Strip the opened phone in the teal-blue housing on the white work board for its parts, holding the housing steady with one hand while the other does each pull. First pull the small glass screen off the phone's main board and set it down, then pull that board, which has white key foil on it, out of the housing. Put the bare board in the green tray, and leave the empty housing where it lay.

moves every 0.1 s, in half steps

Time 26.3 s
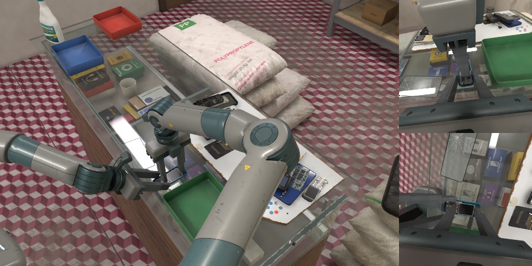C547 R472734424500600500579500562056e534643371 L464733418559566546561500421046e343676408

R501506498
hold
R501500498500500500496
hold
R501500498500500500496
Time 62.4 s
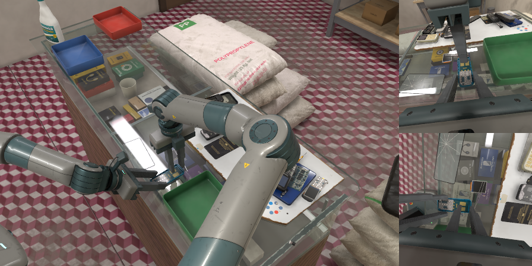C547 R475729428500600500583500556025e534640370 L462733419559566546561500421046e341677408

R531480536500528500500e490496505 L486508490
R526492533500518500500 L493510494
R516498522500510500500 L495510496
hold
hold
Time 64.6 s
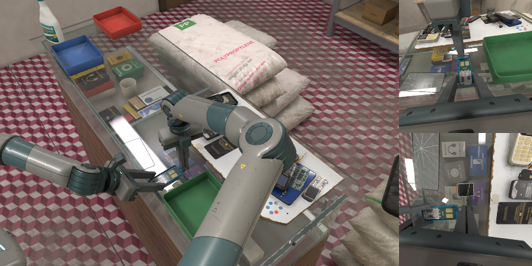C547 R480735435500600500590500544002e533644372 L461733418560566546561500421046e339678408

R497482497499492502500
R494462492496482507500
R489448488491464516500
R486450483488446526500
R485460481486434533500
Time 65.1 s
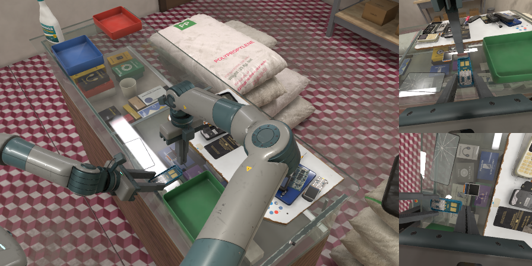C547 R478728433490599494577511563002e535644371 L461733418560566546561500421046e339678408

R484468478487430538500 L497510497497500503500
R482472476490430541500
R480474475493430544500
R481478473499432546500e511548505
R481480473500434548500
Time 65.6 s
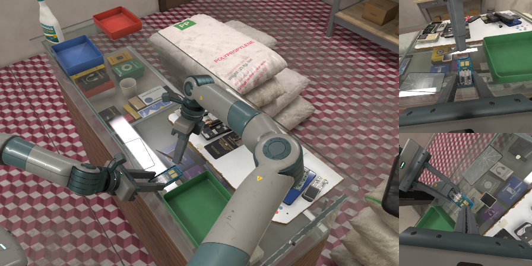C547 R475723429468592477529532590002e540654371 L461733418560566546561500421046e339677408

R480482471504436549500
R480484471507436552500
R478488470510438555500
R480490471512440556500
R478494468514444557500
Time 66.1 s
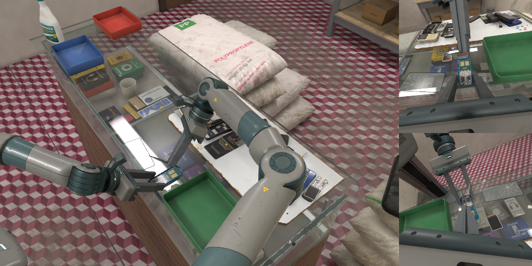C547 R471720423449579464478528593002e542666371 L461733418560566546561500421046e339677408

R478498468517446560500
R479506466519450562500
R480514469519454560500e496576499
R485524474515468546500e496560499
R487530481512480529500
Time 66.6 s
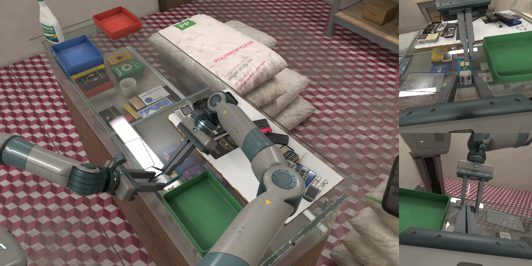C547 R467722417434558452439496580002e543681370 L461733418559566546561500421046e339677408

R493524489506490514500
R495512494503496505500
hold
hold
R498506499
R496512501499502498500
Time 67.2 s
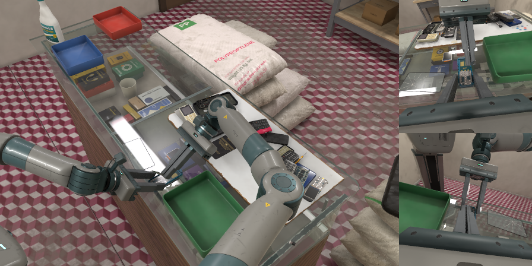C547 R466725416433556451437493578002e543684370 L461733418559566546561500421046e339677408

R496516499
R499514498
R501510496500500500500
R501506496
R502504494
